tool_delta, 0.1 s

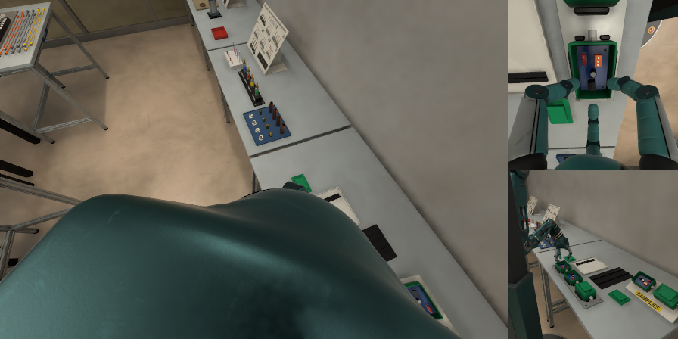R 193 778 167, -3 100 3, -98 -4 20, 50, tips 0 -33 153, 29 17 153, -29 17 153. Base. Camera 859, 0 90 43, 100 0 0

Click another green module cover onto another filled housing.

R496499497500500500510t500494500i505503500m494504500 B500500500
